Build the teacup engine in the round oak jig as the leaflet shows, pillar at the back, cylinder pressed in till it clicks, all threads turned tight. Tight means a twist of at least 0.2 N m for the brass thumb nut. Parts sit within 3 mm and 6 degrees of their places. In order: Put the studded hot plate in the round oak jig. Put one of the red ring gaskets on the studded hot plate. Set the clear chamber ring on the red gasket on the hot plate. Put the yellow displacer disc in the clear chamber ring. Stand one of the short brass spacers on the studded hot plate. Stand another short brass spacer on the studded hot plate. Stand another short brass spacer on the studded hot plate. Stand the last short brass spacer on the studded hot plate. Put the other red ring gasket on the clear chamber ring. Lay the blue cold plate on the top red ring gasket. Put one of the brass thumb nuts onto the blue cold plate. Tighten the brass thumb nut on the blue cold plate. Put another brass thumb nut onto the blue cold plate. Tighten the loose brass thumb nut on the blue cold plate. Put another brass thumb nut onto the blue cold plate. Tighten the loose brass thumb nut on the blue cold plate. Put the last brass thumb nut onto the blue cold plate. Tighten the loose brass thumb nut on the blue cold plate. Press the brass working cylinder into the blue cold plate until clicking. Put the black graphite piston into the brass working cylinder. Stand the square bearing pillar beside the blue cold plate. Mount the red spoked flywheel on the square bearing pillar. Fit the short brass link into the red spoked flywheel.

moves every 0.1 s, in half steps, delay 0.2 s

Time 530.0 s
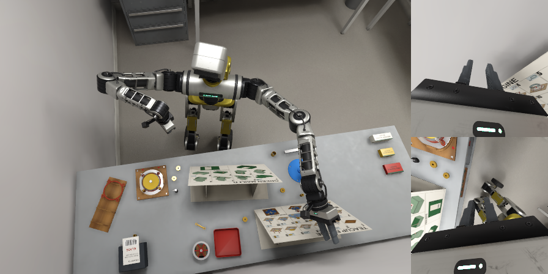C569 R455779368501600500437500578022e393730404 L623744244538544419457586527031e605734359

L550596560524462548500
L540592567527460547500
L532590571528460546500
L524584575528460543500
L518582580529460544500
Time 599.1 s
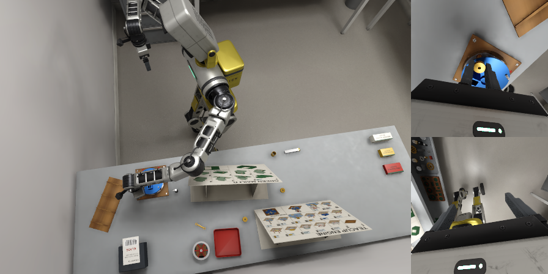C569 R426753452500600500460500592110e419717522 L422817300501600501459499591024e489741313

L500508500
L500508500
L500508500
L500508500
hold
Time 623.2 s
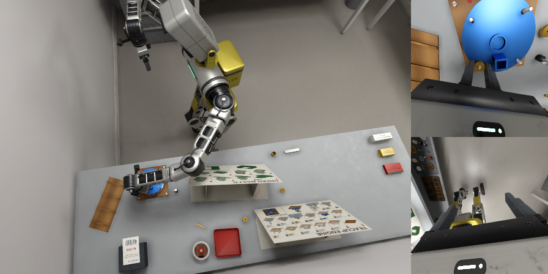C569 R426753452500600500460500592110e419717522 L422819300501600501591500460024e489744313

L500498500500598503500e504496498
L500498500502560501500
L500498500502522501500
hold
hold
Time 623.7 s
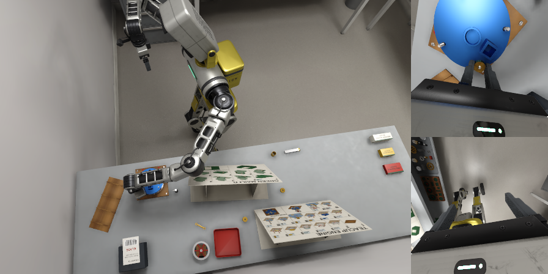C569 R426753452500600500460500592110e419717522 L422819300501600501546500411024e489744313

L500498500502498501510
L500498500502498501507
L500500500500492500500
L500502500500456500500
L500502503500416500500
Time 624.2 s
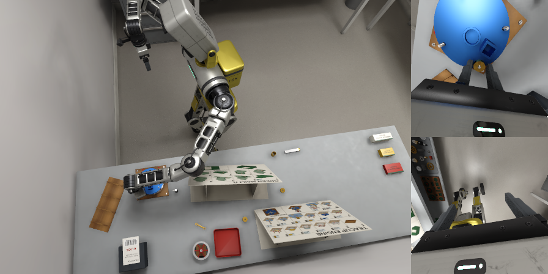C569 R426753452500600500460500592110e419717522 L421818300500600501552500415031e489744313

L502500501501398498500e500496500
L500500500500394497500
L498500499498394499500
L500500500500394500500
L502500501500394500500e501494498
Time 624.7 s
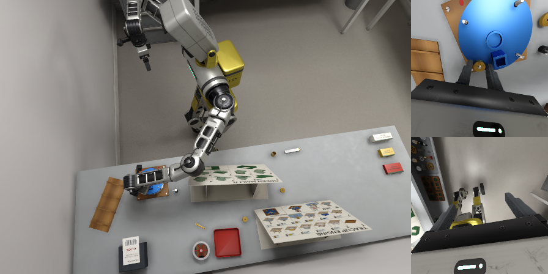C569 R426753452500600500460500592110e419717522 L421819300500600501599500485031e489744313

L502500501500394497500
L499498502500394497500
L500500500500394500500
L501502498500394500500e498498499
L501500498500394500500
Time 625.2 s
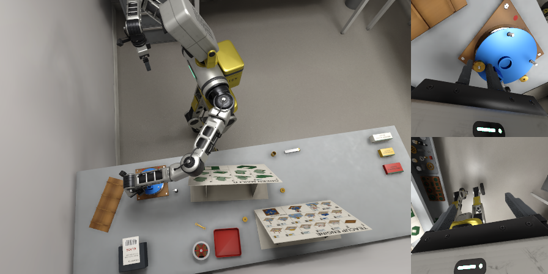C569 R426753452500600500460500592110e419717522 L422819300500600501558499582031e489744313

L497498500498394499500
L500500500500394497500e496496502
L500500500501394498500
L500500500500394500500
L502502501498394499500
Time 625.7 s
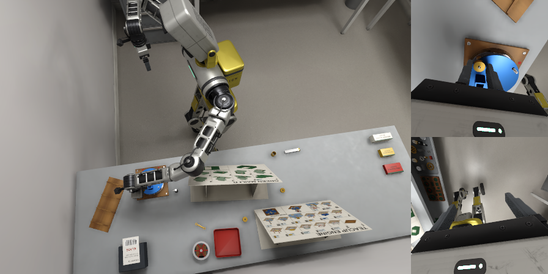C569 R426753452500600500460500592110e419717522 L421818300500600501462499592031e489743313

L500500500498394499500e497494500
L500500500500396500500
L500500500500394500500
L500500500500394500500
L500498500501394498500e494494501
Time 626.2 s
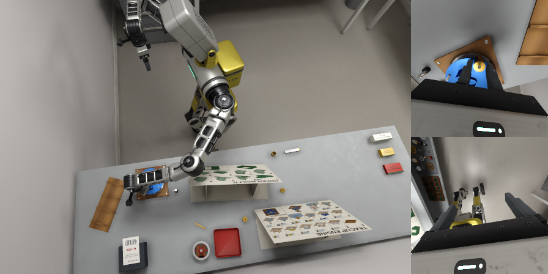C569 R426753452500600500460500592110e419717522 L422819300500600501402500517031e489743313

L500500500501394498500
L498500499498394499500
L500500500498394499500
L500500500500402500500e503494500
L500500500500440500500
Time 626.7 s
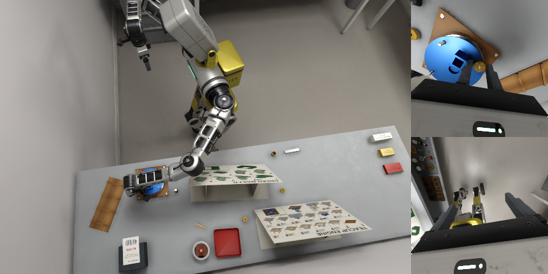C569 R426753452500600500460500592110e419717522 L421818300500600501432501427031e489742314

L500500500500478500500
hold
L500500500500500500485
hold
hold
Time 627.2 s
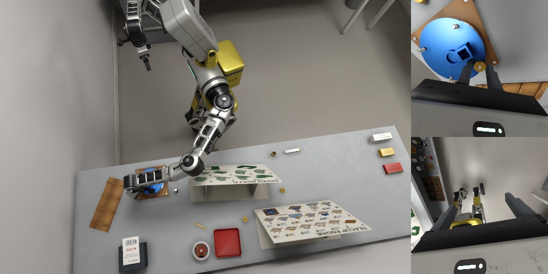C569 R426753452500600500460500592110e419717522 L422819300500600501447501415025e489741313

hold
L500500500500508500500
L500500500500546500490
L500500500500586500500
L500500500500602500500
L500500500502604501500e500500500
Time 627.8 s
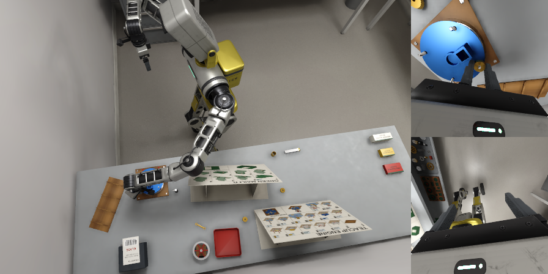C569 R426753452500600500460500592110e419717522 L422819300501600501422501438024e489742314

L500500500502606501500
L500500500500606503500
L500500500500606503500e504498498
L500500500500606503500
L500500500502606501500
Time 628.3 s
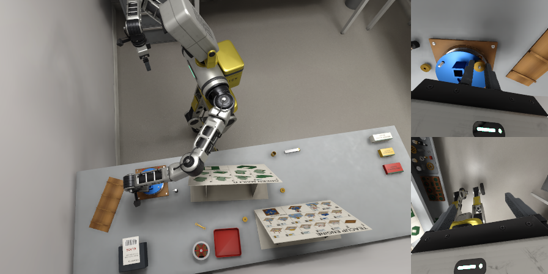C569 R426753452500600500460500592110e419717522 L422819300501600501403500523024e489742313

L500500500502606501500
L500500500500606503500e504498498
L500500500500606503500
L500498500502606501500
L500498500502606501500
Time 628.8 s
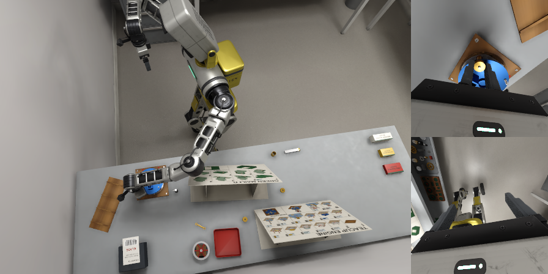C569 R426753452500600500460500592110e419717522 L422819300500600500477500597024e489743313

L500498500502606501500e503498500
L500498500502606501500
L500498500503606500500
L500498500503606500500
L500498500502606501500e496498499
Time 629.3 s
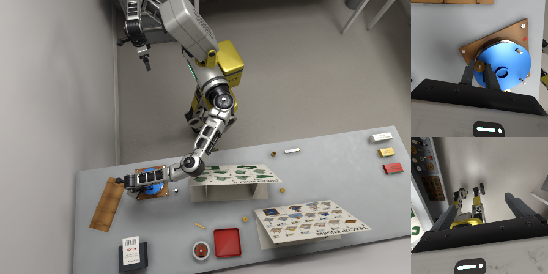C569 R426753452500600500460500592110e419717522 L422819300500600500570499572024e489744313

L500498500502606501500
L500498500500606500500
L500498500502606501500
L500498500502606501500e497496500
L500498500500606503500
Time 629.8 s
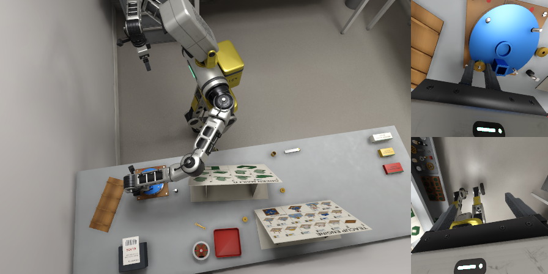C569 R426753452500600500460500592110e419717522 L422819300501600501599499489024e489744313

L500498500500606503500
L500498500500598503500
L500498500502560501500
L500498500502522501500
hold
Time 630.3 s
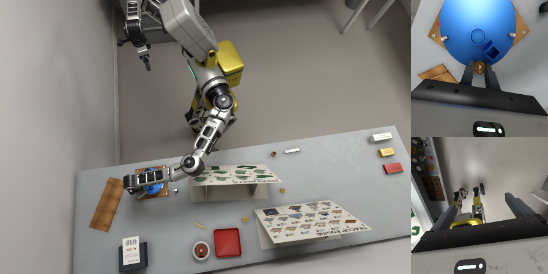C569 R426753452500600500460500592110e419717522 L422819300501600501548500412024e489745313

hold
L500498500502500501510
L500498500502500501507
L502500501500492500500
L502502501500454500500e498494499
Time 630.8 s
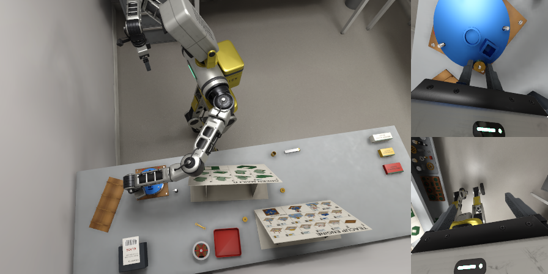C569 R426753452500600500460500592110e419717522 L422818300501600501546501411031e489744313

L500502500500414500500
L500500500498396499500
L499500502498392499500
L499500502500392500500e496496499
L500500500500392500500
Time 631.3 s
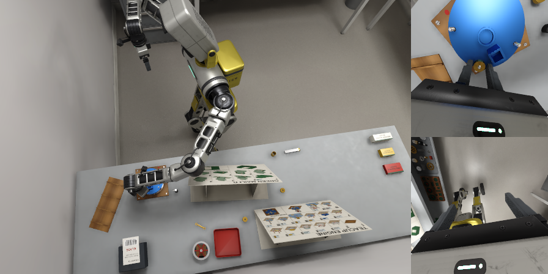C569 R426753452500600500460500592110e419717522 L422818300500600501590500457031e489744313

L500498500500392500500
L501500498501392498500
L500500500501392498500e494498501
L499500502500392497500
L500500500498394499500
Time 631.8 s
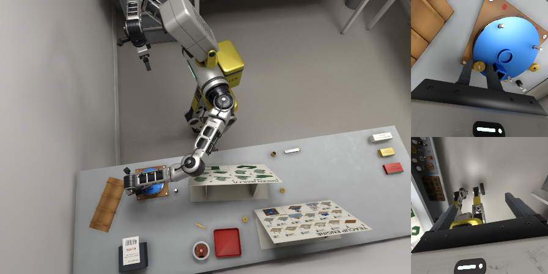C569 R426753452500600500460500592110e419717522 L422819300500600501577499563031e489744313

L501500498498394499500e500496500
L500500500500392500500
L499500502500392500500
L502502501501392498500e500498500
L501500498501392498500
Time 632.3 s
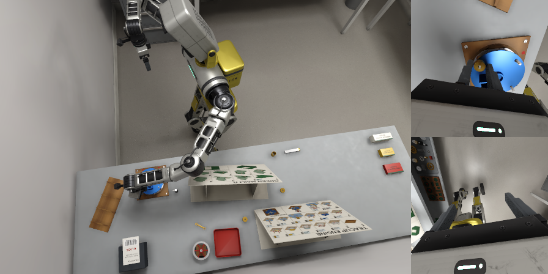C569 R426753452500600500460500592110e419717522 L422819300500600501487499599031e489743313

L498498499498392499500
L500500500498392499500
L500500500500392500500e496494499
L500500500500392500500
L500500500501392498500
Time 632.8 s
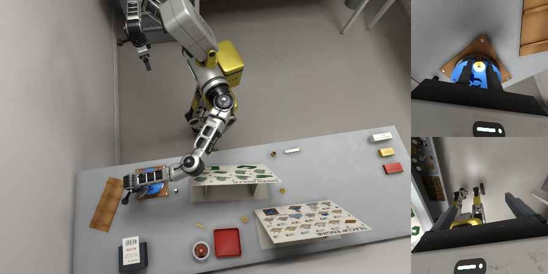C569 R426753452500600500460500592110e419717522 L422819300500600501408500540031e489742313

L502500501501392498500
L500500500498392499500e500494500
L500500500498394499500
L500498500500394500500
L500500500500400500500
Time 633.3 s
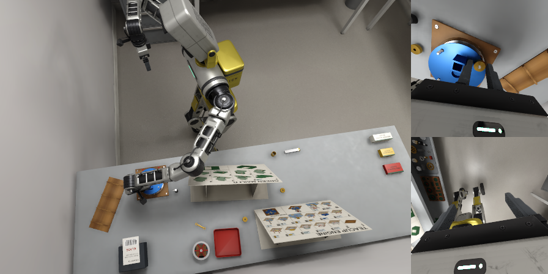C569 R426753452500600500460500592110e419717522 L422819300501600501413501451031e489742313

L500502500500436500500
L500500500
hold
L500500500500500500485
L500500500
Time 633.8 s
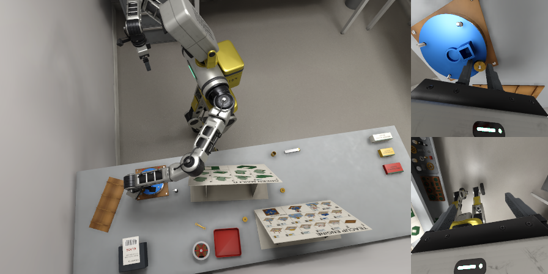C569 R426753452500600500460500592110e419717522 L422818300500600501455501411031e489742313

Le494492501
hold
L500500500500508500500
L500500500500548500490
L500500500500588500500
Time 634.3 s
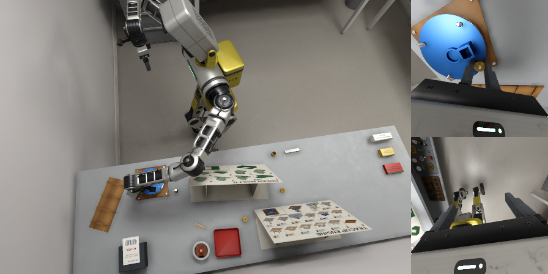C569 R426753452500600500460500592110e419717522 L422818300500600501454501411024e489741313

L500500500500606500500
L500500500500602500500
L500500500500564500500e497496500
L500500500502522501500
L500500500500504500500
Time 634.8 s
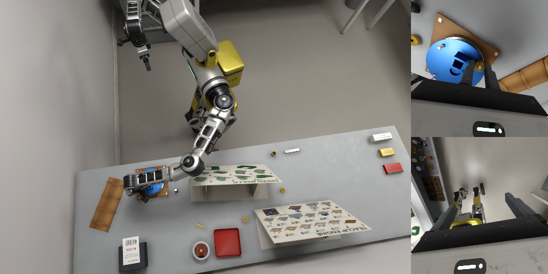C569 R426753452500600500460500592110e419717522 L422818300501600501405501470023e489742313

hold
L500500500500508500500
L500500500502542501500
L500500500502580501500
L500500500500598503500
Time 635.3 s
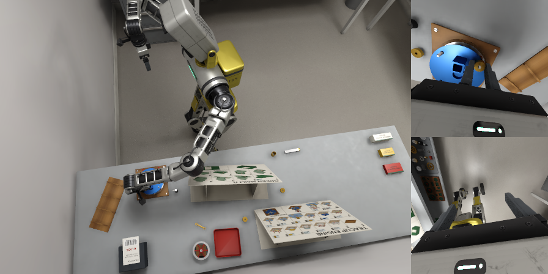C569 R426753452500600500460500592110e419717522 L422818300501600501402501481023e489742313

L500500500499602502500e498500499
L500500500500602500500
L500500500500474500500
hold
hold
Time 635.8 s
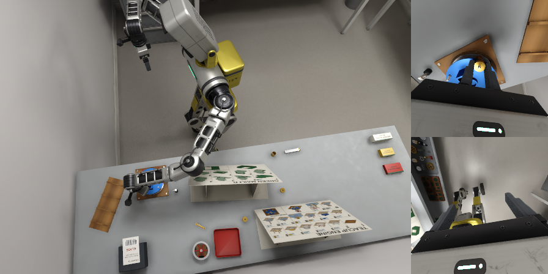C569 R426753452500600500460500592110e419717522 L422818300501600501411500545024e489743313

hold
hold
L499500502502540501500
L499500502502580501500
L501500498499596502500
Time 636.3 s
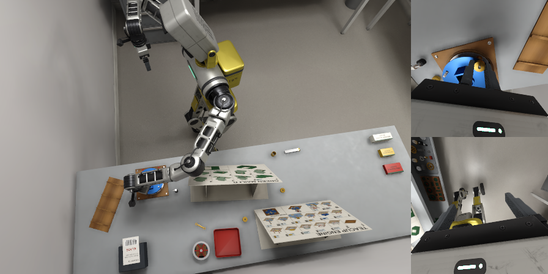C569 R426753452500600500460500592110e419717522 L422818300500600501409500542024e489743313

L501500498499598502500e498496499
L501500498500598500500
L502500497500600500500
L504500498500600500500
L504500498499598502500
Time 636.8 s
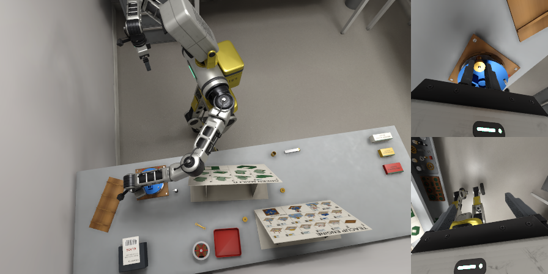C569 R426753452500600500460500592110e419717522 L421818300500600501468499595025e489744313

L502500497499598502500e501498498
L500500497500592500500
L498500499500560500500
hold
hold
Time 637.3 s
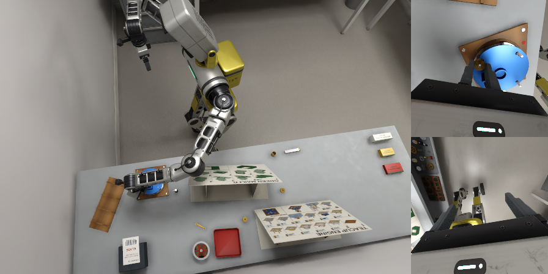C569 R426753452500600500460500592110e419717521 L422818300500600501553499585024e489744313

L500500500500502500500
hold
L500500500500502500510
L500500500500502500507
hold
hold
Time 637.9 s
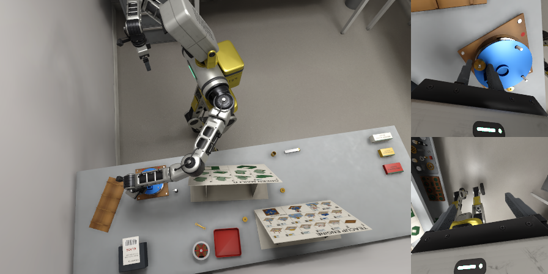C569 R426753452500600500460500592110e419717522 L422818300500600501555499584031e489744313

L500496500
L500478500
L500456500
L500442500
L500440500500500500509e509470494
L500450500e505474496
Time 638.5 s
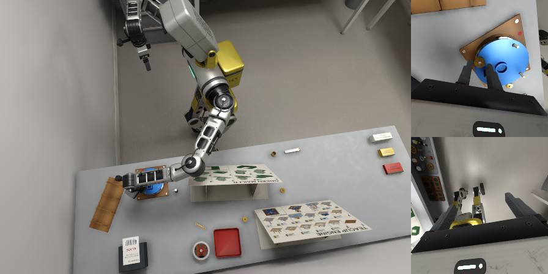C569 R426753452500600500460500592110e419717522 L422810300500600501555499584031e491741312

L500464500e504482498
L502482501
hold
hold
hold
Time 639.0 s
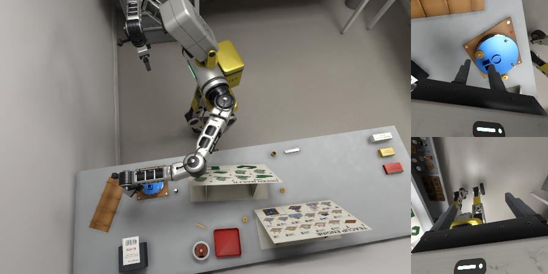C569 R426753452500600500460500592110e419717522 L422802300500600501555499584040e492736311

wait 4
L498502499
hold
hold
hold
B500500495
B500500482
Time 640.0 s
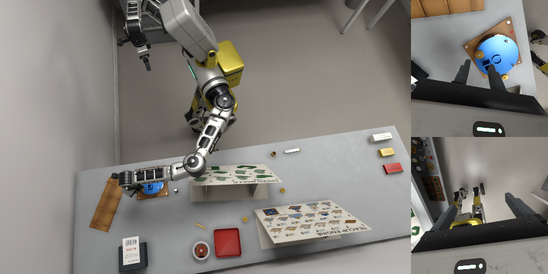C569 R426753452500600500461500592110e419717522 L421802300500600501555499584040e492737312

L499500502 B500500465
B500500450
R500500503 L498500503 B500500442
B500500442
B500500449
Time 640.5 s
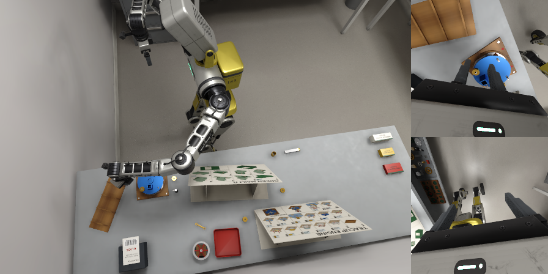C569 R430753465500600500474500597110e433717534 L403802315500600501566499575040e474737316

B500500463
L501500498 B500500482
L502500497 B498500496
R500500497 B493500501
L501498498 B486500501
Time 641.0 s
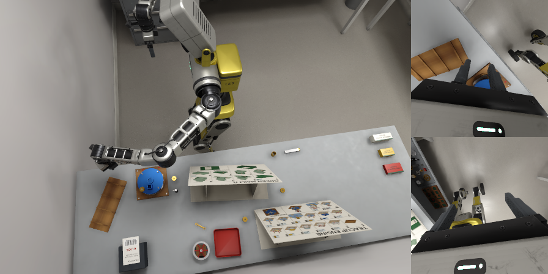C569 R434753474500600500485500599110e445717543 L390802328501600501574499567040e461737321

B479500501
B473500500
B468500500
B462500500
B456500500
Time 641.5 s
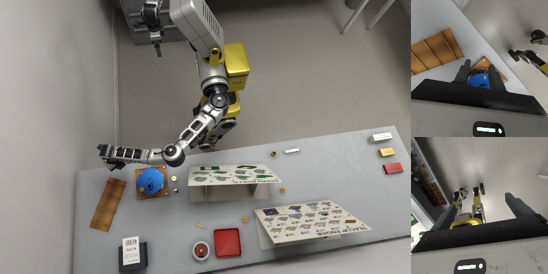C569 R448753476500600500485500599110e457717544 L405802330501600501574499567040e473737323

B451500500
B447500500
B443500500
B439500500
B436500500
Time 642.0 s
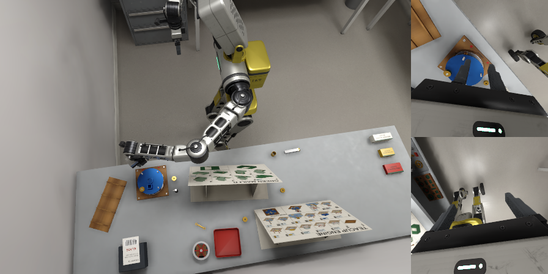C569 R476753480500600500485500599110e484717548 L433802334501600501574499567040e501737327

B433500500
B431500500
B430500500
B429500500
B428500500
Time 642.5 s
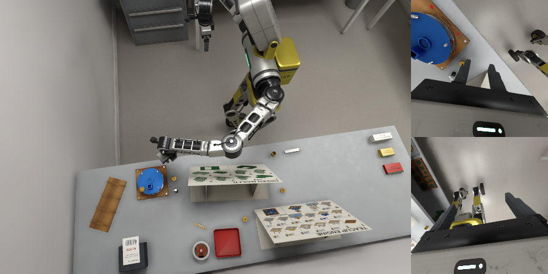C569 R514753486500600500485500599110e521717554 L471802340500600501574499567040e538737333

B428500500
B429500500
B430500500
B432500500
B435500500
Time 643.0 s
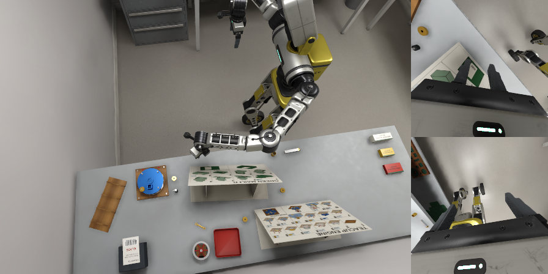C569 R549753491500600500485500599110e560717560 L506802345500600501574499567040e577737339

B439500500
B442500500
B446500500
B450500500
B455500500
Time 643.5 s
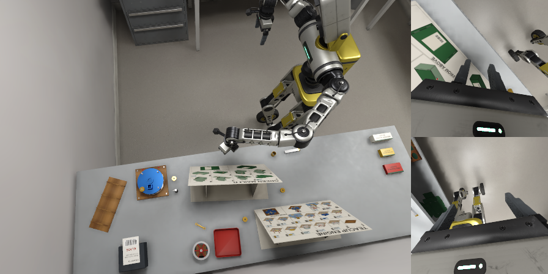C569 R585753497500600500485500599110e593717565 L542802351500600501574499567040e610737344

B461500500
B466500500
B472500500
B478500500
B485500500
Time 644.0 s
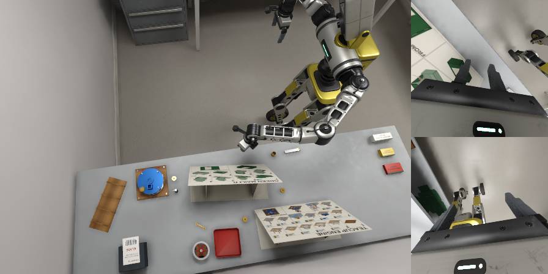C569 R603753500500600500485500599110e613717568 L560802353500600501574499567040e630737347

B491500500
hold
hold
hold
hold
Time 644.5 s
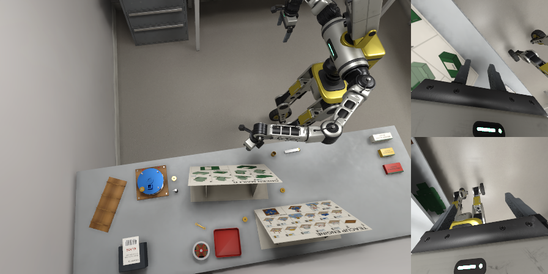C569 R607753500500600500485500599110e618717569 L564802354500600501574499567040e635737347

hold
L495500526500490500500
L494500555500480500500
L504500575500472500500
L521502573500466500500
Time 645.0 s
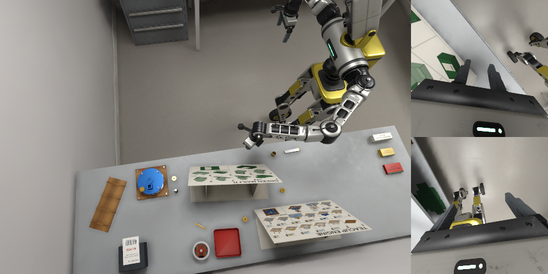C569 R607753500500600500485500599110e618717569 L563802360500600501569499572040e633737349

L550504513500460500500
L574504443500458500500e573492445
L585504409500458500500e590492442
L583504405501458498500e591498451
L582504406501458498500e591500461
